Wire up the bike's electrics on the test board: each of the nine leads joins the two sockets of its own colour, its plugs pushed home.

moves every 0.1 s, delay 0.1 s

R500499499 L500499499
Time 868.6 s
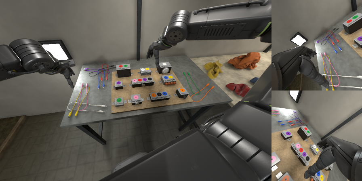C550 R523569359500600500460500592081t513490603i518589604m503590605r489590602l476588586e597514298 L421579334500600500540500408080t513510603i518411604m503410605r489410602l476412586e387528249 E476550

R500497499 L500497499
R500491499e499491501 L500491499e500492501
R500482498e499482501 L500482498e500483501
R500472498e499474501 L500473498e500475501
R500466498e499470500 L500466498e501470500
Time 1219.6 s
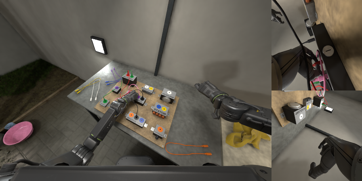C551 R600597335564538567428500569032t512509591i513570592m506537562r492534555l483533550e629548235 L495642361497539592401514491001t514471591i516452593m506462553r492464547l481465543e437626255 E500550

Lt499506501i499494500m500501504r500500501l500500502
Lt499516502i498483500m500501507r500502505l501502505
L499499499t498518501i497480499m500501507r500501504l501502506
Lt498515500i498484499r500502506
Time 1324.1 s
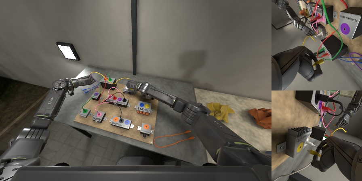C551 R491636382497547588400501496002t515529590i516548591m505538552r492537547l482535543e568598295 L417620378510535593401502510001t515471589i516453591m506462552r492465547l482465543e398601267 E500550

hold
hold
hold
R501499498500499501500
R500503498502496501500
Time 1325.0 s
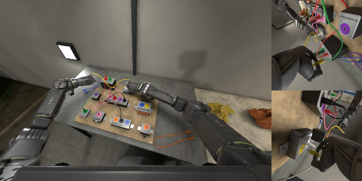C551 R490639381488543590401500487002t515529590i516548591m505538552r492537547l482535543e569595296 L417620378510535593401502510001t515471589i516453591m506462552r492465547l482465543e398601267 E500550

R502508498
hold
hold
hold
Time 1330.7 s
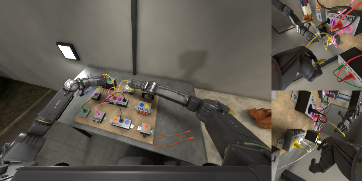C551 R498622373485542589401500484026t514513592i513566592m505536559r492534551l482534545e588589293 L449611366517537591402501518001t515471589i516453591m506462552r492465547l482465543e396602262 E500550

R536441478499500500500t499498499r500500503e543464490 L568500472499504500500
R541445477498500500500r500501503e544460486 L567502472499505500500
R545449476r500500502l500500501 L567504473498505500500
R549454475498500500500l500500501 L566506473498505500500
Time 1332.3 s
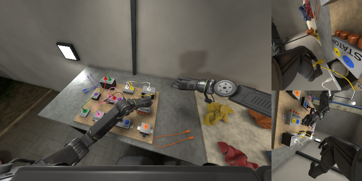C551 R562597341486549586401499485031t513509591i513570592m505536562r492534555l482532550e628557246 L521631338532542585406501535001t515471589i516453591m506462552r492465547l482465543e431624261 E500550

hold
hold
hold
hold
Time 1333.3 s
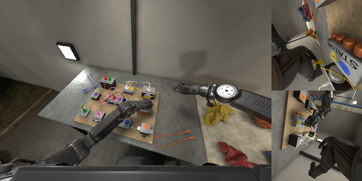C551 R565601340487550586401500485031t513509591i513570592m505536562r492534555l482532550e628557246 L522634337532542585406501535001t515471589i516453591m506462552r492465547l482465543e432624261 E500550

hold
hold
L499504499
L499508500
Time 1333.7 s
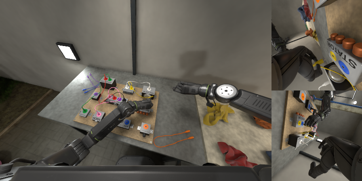C551 R565601340487550586401500485031t513509591i513570592m505536562r492534555l482532550e628557246 L522634337532542585406501535001t515471589i516453591m506462552r492465547l482465543e432624260 E500550

L499511500501501500500
L499512500
L500511499
L500509498
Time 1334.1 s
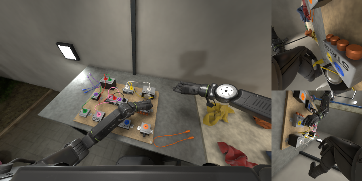C551 R565601340487550586401500485031t513509591i513570592m505536562r492534555l482532550e628557246 L522638337533542585407501536001t515471589i516453591m506462552r492465547l482465543e431624261 E500550

hold
hold
L499500499
hold
hold
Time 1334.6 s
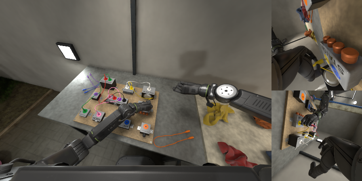C551 R565601340487550586401500485031t513509591i513570592m505536562r492534555l482532550e628557246 L522639337533542585407501536001t515471589i516453591m506462552r492465547l482465543e431624260 E500550

hold
L499500499
L499502499
L499503499
L498503499
L498503498e497498502
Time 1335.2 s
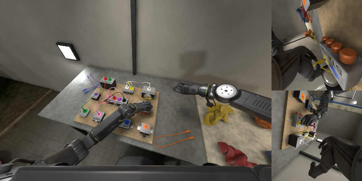C551 R565601340487550586401500485031t513509591i513570592m505536562r492534555l482532550e628557246 L522640337533542585407501536001t515471589i516453591m506462552r492465547l482465543e431624260 E500550

L497502498
L497502498
R499500499 L497504498
L498506498t501485492r499499500
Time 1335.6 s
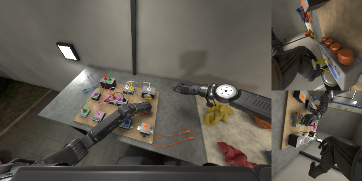C551 R565601341487550586401500485031t513509591i513570592m505536562r492534555l482532550e628557246 L521641337533542585407501536001t515471589i516452591m506462552r492465547l482465543e430623261 E500550

hold
hold
hold
L498503500
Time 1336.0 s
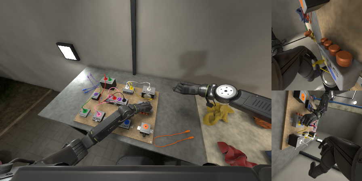C551 R565602341487550586401500485031t513509591i513570592m505536562r492534555l482532550e628557246 L521642337533542585407501536000t514470589i516452591m506462552r491464547l482465543e430623261 E500550

hold
hold
L498503500t505479487i505520485
L497504500t505477484i505522482
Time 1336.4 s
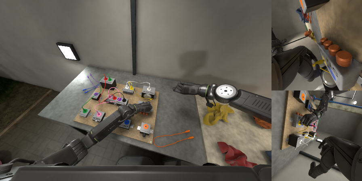C551 R565602341487550586401500485031t513509591i513570592m505536562r492534555l482532550e628557246 L521642337533542585407501536000t513470589i515452591m506462552r491464547l482465543e430623261 E500550

L497506500t505476483i506523481
L496507500t505476483
L496509500i506524481
L496509500
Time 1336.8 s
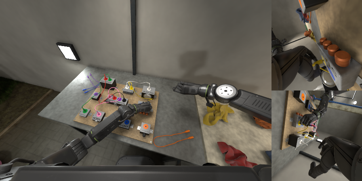C551 R565602341487550586401500485031t513509591i513570592m505536562r492534555l482532550e628557247 L521642338533541585407501536000t513469589i515452591m506462552r491464547l482465543e429623261 E500550

L496509500
hold
hold
hold
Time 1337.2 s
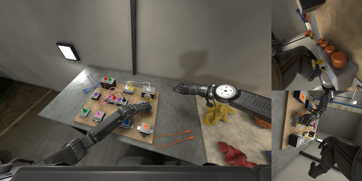C551 R565602341487550586401500485031t513509591i513570592m505536562r492534555l482532550e628557247 L521643338533541585407501536000t513469589i515451592m506462552r491464547l482465543e429623261 E500550

hold
L498502500t505480487i505522484
L499499500t504484491i504518488m500499500r500499499l500499500
L499497500t503488494i503514492
L499496500t502492496i502511494
L498495500t501493497i502509496
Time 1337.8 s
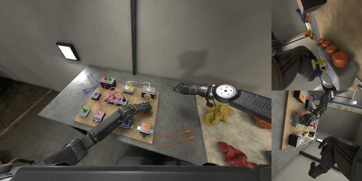C551 R565602341487550586401500485031t513509591i513570592m505536562r492534555l482532550e628557246 L521643337533542585407501536001t514470590i516452592m506462552r491463546l481464542e430623261 E500550

L498495500t500494497i501508496
Lt499495498i499507497
L498496500t499496498
Li501506497r500501500
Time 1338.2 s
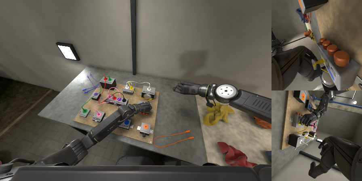C551 R565602340487550586401500485031t513509591i513570592m505536562r492534555l482532550e628557246 L521642337533542585407501536002t515471590i515451592m506462552r491463546l481464542e430623260 E500550

Lt499496498m500501501r500501501l501501501
Li501505497
Lr500500501
L499497500t499498499i500503499
L499499500t501500500i500501500m500499499r500500499l500499499
L498495497t500501500i500499500
L495488493t500502500i500498500
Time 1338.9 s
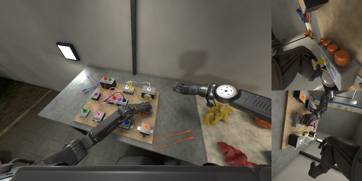C551 R565602340487550586401500485031t513509591i513570592m505536562r492534555l482532550e628557246 L521642337533542585407501536003t516472591i515451593m506462553r491464547l482465543e430623260 E500550

L491477490t499502500
L487465489499499500500t499503500i500498500e492500493
L482454490t499508501i499492499m500501504r500500501l500501501e489499496
L477444492499498500500t498513500i498487499m500502506r500502505l501502504e487496501
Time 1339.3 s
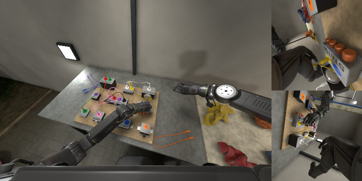C551 R565602340487550586401500485031t513509591i513570592m505536562r492534555l482532550e628557246 L518634334532542585406501535007t515474591i515448593m506462552r491464547l482464542e427624258 E500550

L471439494499497501500t498515501i498483499m500501505r500501504l501502506e484493506
L465438496t498511500m500500505l500501504e481490510
L460439498500497501500m500500504r500502503e477487513
L456442500499497500500m500500504r500502503l500500501e473484515
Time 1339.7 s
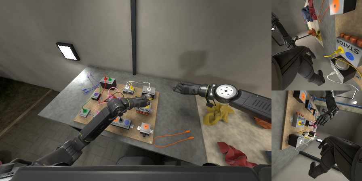C551 R565602340487550586401500485031t513509591i513570592m505536562r492534555l482532550e628557246 L509615333530544585406500533030t513490591i513431592m506463559r491465551l482467547e421621260 E500550

L452446502499496500500l500500501e468480515
L448451503499496500500l500500501
L443456504499496500500r500499501l500500501
L439462505499496500500
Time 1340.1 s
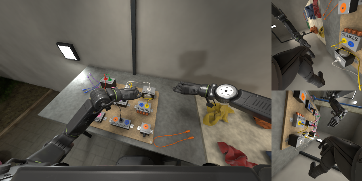C551 R565601340487550586401500485031t513509591i513570592m505536562r492534555l482532550e628557246 L493597333526545586404500529031t512491591i513430592m506463562r492467554l481467548e410614264 E500550

L435468506499496500500r500499501
L432476507499496501500r500499501l501500501
L430485508498496501500
L429494509498496501500
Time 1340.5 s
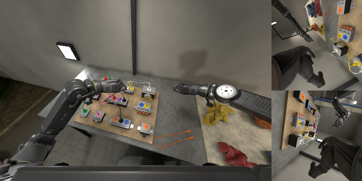C551 R565601340487550586401500485031t513509591i513570592m505536562r492534555l482532550e628557246 L472588335522546586403500525031t512491591i513430592m506463562r492466555l482467549e396605260 E500550

L429505509498495500500l500501500
L431515508499495500500
L437524508499495500500
L447529506499495501500
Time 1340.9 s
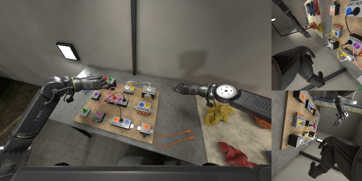C551 R565601340487550586401500485031t513509591i513570592m505536562r492534555l482532550e629557246 L450590338518548586402500521031t512491591i513430592m506463562r492466555l482467550e388599248 E500550

L459530505499495501500
L472528503499496501500
L483521502
hold
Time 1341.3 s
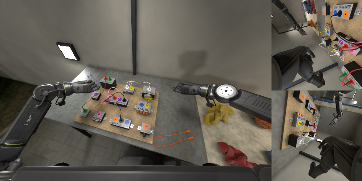C551 R565601341487550586401500485031t513509591i513570592m505536562r492534555l482532550e629557246 L437599340514549586401500516032t512491591i513430592m506463562r492466555l482468550e387601242 E500550

hold
L499501499
L499500499
hold
hold
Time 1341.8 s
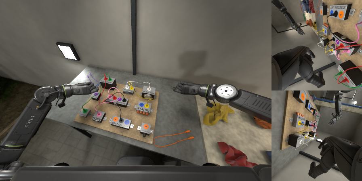C551 R565601340487550586401500485031t513509591i513570592m505536562r492534555l482532550e629557246 L435601341513549586401500516031t512491591i513430592m506463562r492466555l482468550e387601241 E500550

B501504500
B503511500
R498499499 B505519500
B507526500
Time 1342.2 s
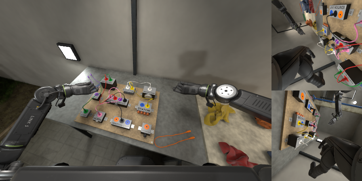C551 R564602341487550586401499485031t513509591i513570592m505536562r492534555l482532550e627557246 L435601341513549586401499516031t512491591i513430592m506463562r492466555l482468550e386601242 E500550

B509533500
B511540499
B513547499
B515553499
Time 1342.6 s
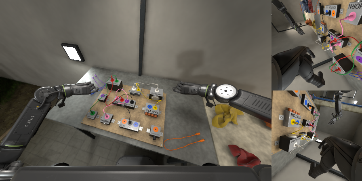C551 R564602341487550586401500485031t513509591i513570592m505536562r492534555l482532550e628557246 L435601341513549586401499516031t512491591i513430592m506463562r492466555l482468550e387601241 E500550

B516557500
B517561500
B518565499
B519568499
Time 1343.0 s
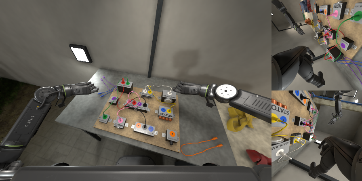C551 R565601341487550586401500485031t513509591i513570592m505536562r492534555l482532550e628557246 L435601341513549586401499516031t512491591i513430592m506463562r492466555l482468550e387601241 E500550

B519570499
B519571500
B519571500
B519570500
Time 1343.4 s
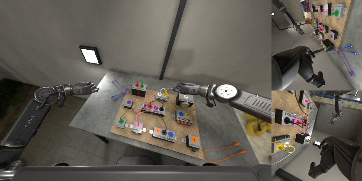C551 R565601340487550586401500485031t513509591i513570592m505536562r492534555l482532550e629557246 L435601341513549586401500516031t512491591i513430592m506463562r492466555l482468550e388601241 E500550

B519569499
B518566499
B517562499
B516558499
